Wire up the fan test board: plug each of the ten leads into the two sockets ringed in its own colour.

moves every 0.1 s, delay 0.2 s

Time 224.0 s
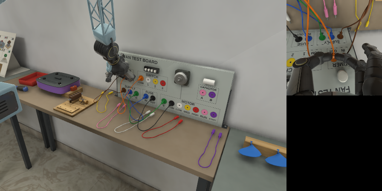C527 R478610517522575562414485548004t500483658i530594676m500511661r470597675e457454422

hold
hold
hold
hold
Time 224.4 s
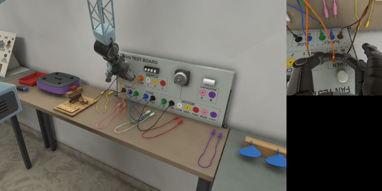C527 R478610517522575562414485548004t500483658i530594676m500511661r470595676e457454422

hold
R500500500500499500500
R501501502501497499500
R501501505501495498500
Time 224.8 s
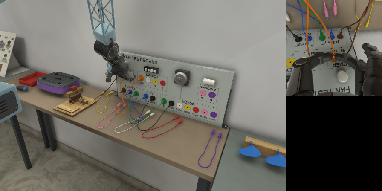C527 R478610517522575563413485548004t500483658i530594676m500511661r470595676e457454422

R502501506
R502500507500498500500
R502500506500499500500
R503500505
